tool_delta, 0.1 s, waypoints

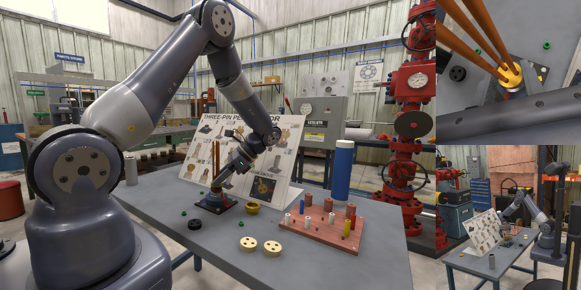R -5 234 634, -71 70 3, 4 0 100, 37. Base. Camera 319, 0 18 98, 100 1 0

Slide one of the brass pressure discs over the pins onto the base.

R495500505500500500494 B500500499
